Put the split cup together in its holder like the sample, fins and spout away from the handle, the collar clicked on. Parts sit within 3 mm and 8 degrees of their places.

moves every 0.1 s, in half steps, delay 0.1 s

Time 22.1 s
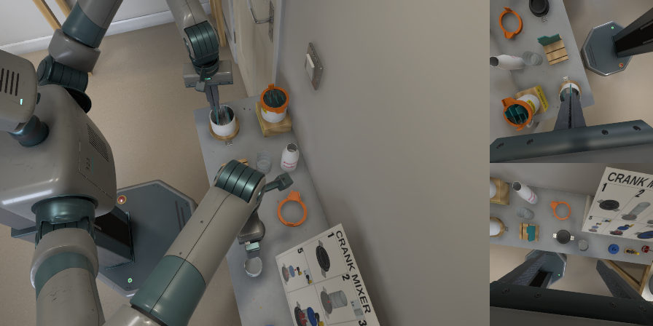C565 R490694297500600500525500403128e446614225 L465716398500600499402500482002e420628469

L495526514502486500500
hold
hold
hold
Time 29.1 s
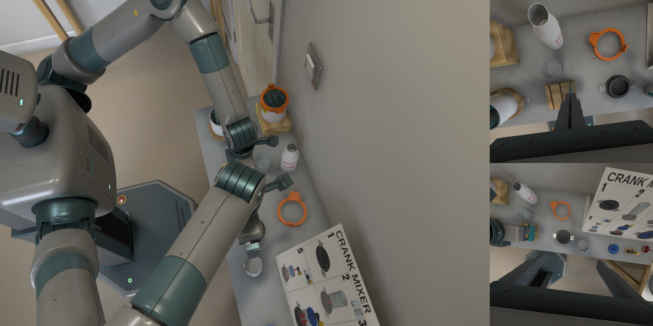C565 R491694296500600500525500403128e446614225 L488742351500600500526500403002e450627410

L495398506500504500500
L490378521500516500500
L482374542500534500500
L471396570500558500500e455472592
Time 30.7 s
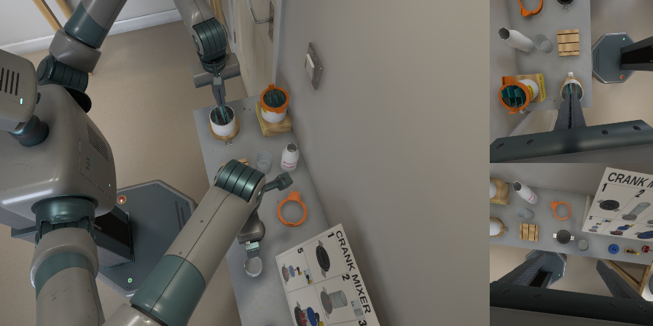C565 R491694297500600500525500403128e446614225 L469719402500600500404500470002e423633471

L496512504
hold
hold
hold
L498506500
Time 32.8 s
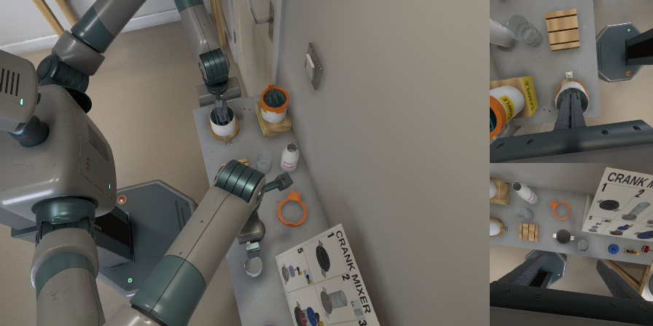C565 R491694297500600500525500403128e446614225 L469743402500600500404500472002e430645471

L498500500500500500508
hold
hold
L498488500
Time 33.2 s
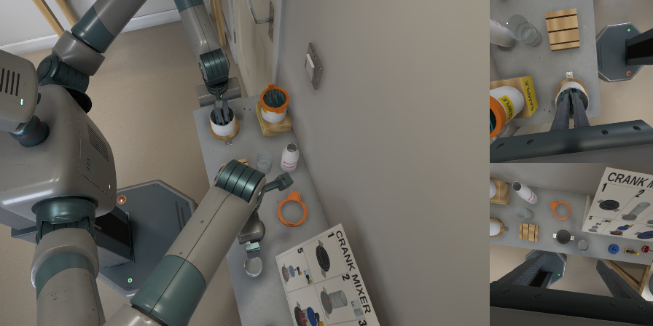C565 R491694297500600500525500403128e446614225 L469743402500600500404500472010e430646471

L498474500
L500452496500494498500
L507428489500486500500
L521418468500468500540e503448464
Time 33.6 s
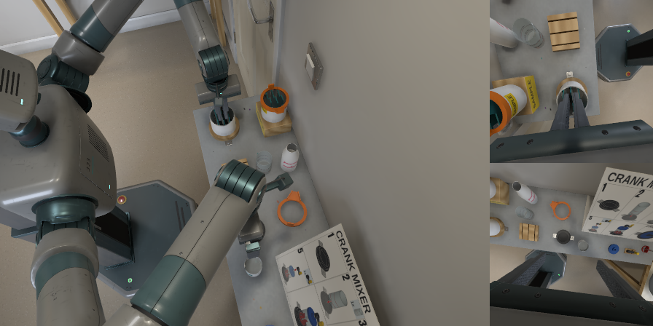C565 R491694297500600500525500403128e446614225 L469737401500600500405500469010e429642471

L542424442500442500540e526444434
L558446417500418500540e547446408
L569468402500404500540e560458391
L574484398500398500540e563468381
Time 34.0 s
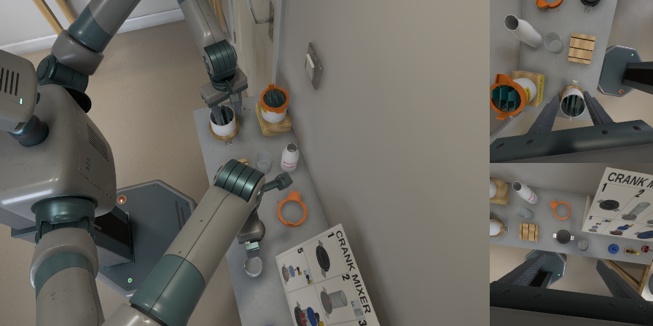C565 R491694297500600500525500403128e446614225 L478726389499600500425500434089e435633458

L574494398500398498527e560476377
L574498396500396498500e556482375
L574498396500396498500e552488374
L574498396500396498500e546494372
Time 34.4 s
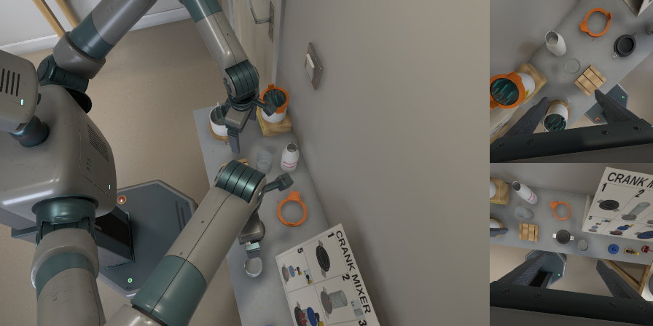C565 R491694296500600500525500403128e446614225 L491726372499600501476500403116e445629436

L574498396500396496500e540500371
L574498398500396496500e536506369
L576498399500396496500e533514366
L576498399498396498500e531524366
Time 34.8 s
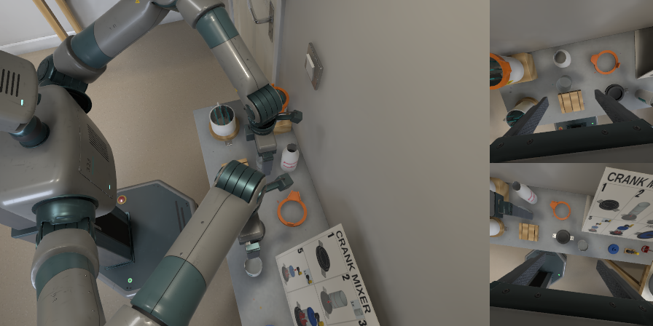C565 R491694296500600500525500403128e446614225 L504726355499600501537501407116e451629414

L576500397498398498500e534546375
L574504396498398498500e539572385
L574516398500398498500e544602394
L567540408500404498500e543620402
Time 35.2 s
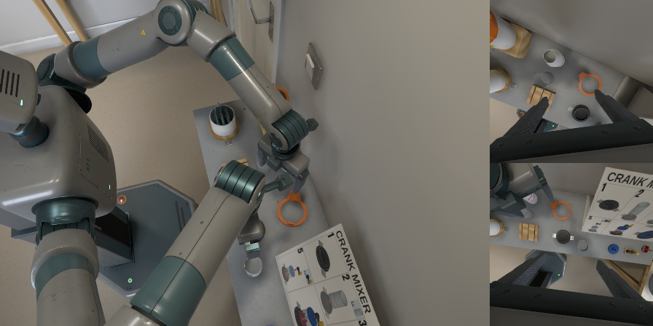C565 R491694296500600500525500403128e446614225 L517727337499600500583501444116e457639394

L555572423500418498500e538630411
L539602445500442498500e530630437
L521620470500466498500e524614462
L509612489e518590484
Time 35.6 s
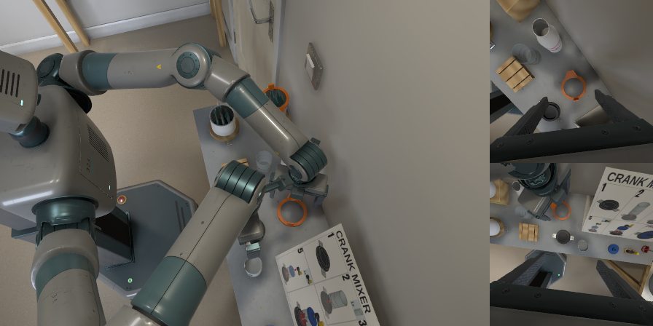C565 R491694296500600500525500403128e446614226 L525741326499600500598501480116e463659382

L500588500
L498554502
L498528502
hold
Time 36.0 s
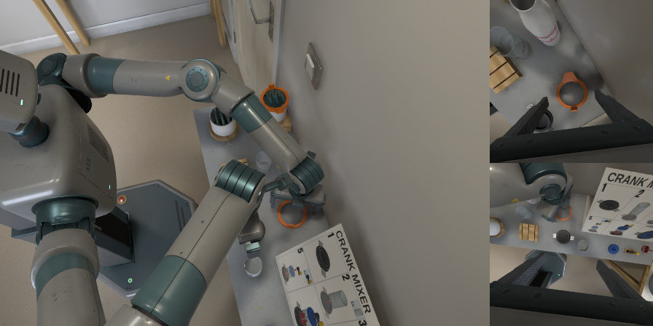C565 R491694297500600500525500403128e446613226 L526753325500600500598501482116e464667381

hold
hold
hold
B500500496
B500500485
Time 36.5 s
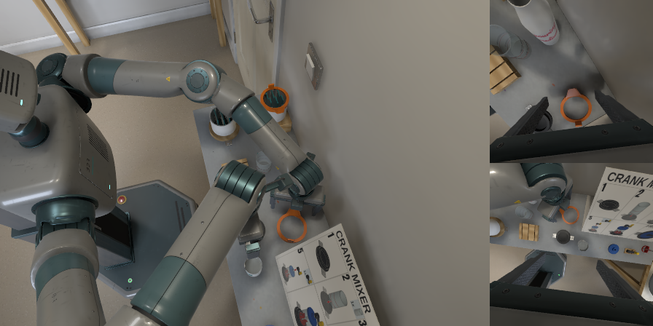C565 R491694296500600500525500403128e445613225 L526754325500600500598500482116e465667381

B500500475
B500500475
B500500487
hold
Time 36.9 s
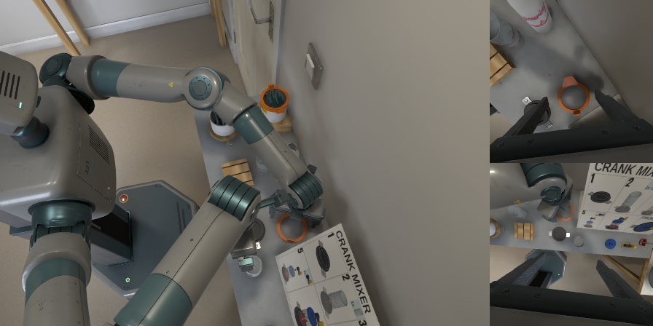C565 R487694287500600500519500402128e438613220 L525754314500600500597500475116e467667374

hold
hold
hold
hold
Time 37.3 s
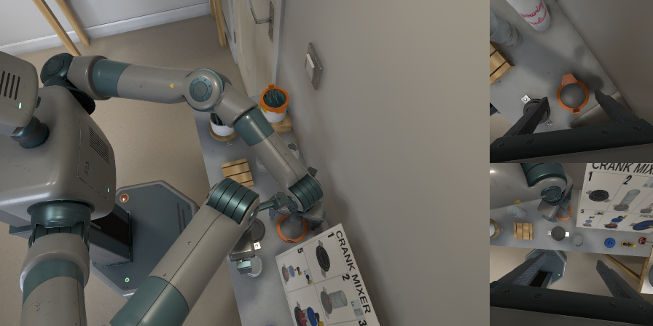C565 R488694288500600500519500402128e438613220 L525754315500600500597500475116e467667375

hold
hold
hold
L498500498500492500500
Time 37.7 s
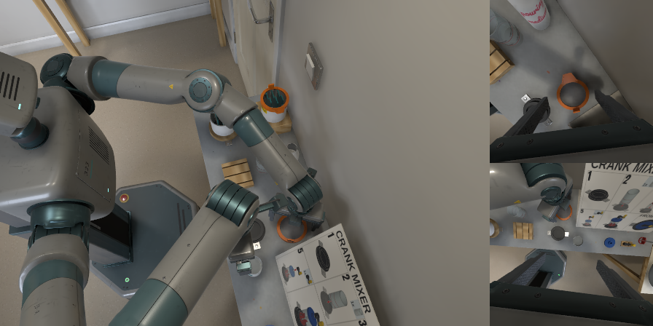C565 R488694288500600500519500402128e438613220 L525754315500600500597500475116e467667375

L499504494500482500500e499522488
L499518492500476500500
L499532492500476498500
L498544496500484498500
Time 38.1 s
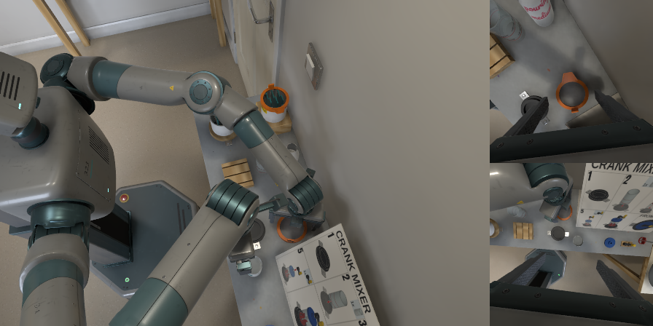C565 R488694288500600500519500402128e438613220 L525756313500600500599500485116e467670373

L498546498
L498540500
L498530502
hold
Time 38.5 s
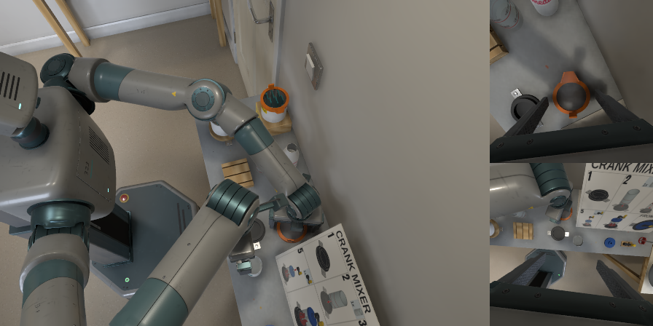C565 R488694288500600500519500402128e438613220 L525763313500600500600500490116e467675372

L498506502
hold
L496498502500500500460
L498498502500500500460
